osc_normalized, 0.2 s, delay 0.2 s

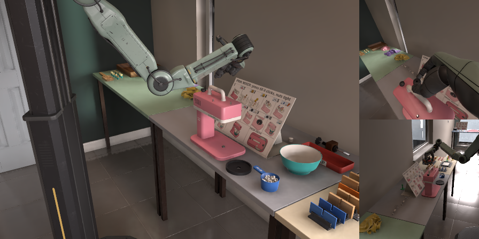R 561 275 1162, -53 39 -76, 59 81 0, 10, tips 21 35 149, 21 75 150, 8 53 80, -13 50 71. Base. Camera 405 -1178 1549, -2 92 -39, 100 1 -3

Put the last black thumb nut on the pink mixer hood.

[0.087, -0.234, -0.095, 0.000, -0.008, -0.035, 1.00, -0.003, 0.015, 0.002, 0.005, -0.016, 0.001, 0.000, 0.000, 0.000, 0.000, 0.006, -0.008, 0.000, 0.000, 0.000]
